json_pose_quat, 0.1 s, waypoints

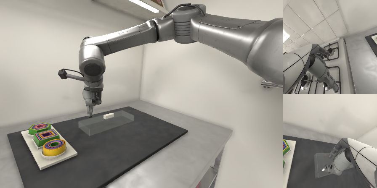R 641 -475 94, 0 -1 -100, 49 -87 1, 15, tips 15 28 134, 16 71 135, 7 47 80, -11 43 71. L 674 0 254, 0 0 -100, -100 0 0, 104, tips 9 10 133, 25 -112 135, 7 -113 135, -11 -113 131. Base. Camera 291 8 320, 27 -93 -23, -95 -30 9
{"right": {"position": [0.641, -0.475, 0.094], "rotation": [0.003, 0.967, 0.255, -0.001], "gripper": 0.015, "thumb": [0.015, 0.028, 0.134], "index": [0.016, 0.071, 0.135], "middle": [0.007, 0.047, 0.080], "ring": [-0.011, 0.043, 0.071]}, "left": {"position": [0.674, 0.000, 0.254], "rotation": [0.000, 0.707, -0.707, -0.001], "gripper": 0.104, "thumb": [0.009, 0.010, 0.133], "index": [0.025, -0.112, 0.135], "middle": [0.007, -0.113, 0.135], "ring": [-0.011, -0.113, 0.131]}, "base": [0.000, 0.000, 0.000]}

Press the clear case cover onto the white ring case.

{"right": {"position": [0.625, -0.523, 0.094], "rotation": [0.002, 0.921, 0.389, 0.002], "thumb": [0.015, 0.029, 0.134], "index": [0.016, 0.073, 0.135]}, "base": [0.001, 0.000, 0.001]}
